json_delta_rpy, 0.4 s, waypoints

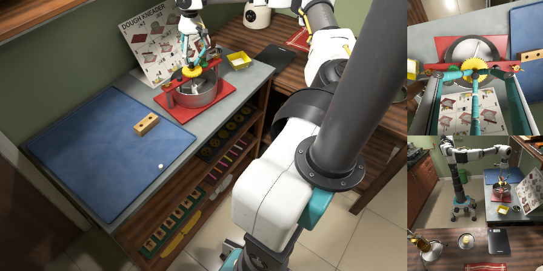R 601 -408 1012, 3 4 -100, 67 74 5, 14, tips 0 -13 198, 11 7 199, -12 7 199. Base. Camera -32 250 1677, 42 -47 -78, -78 -63 -5

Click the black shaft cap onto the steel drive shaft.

{"arm": {"position": {"x": 0.4, "y": 0.7, "z": -0.5}, "grip": 0.09, "thumb": {"thumb_x": 0.0, "thumb_y": -1.0, "thumb_z": 0.0}, "index": {"index_x": 1.6, "index_y": 0.8, "index_z": 0.3}, "middle": {"middle_x": -0.6, "middle_y": 0.1, "middle_z": 0.5}}, "base": {"forward": -0.1, "left": 0.0, "turn_left": 0.0}}
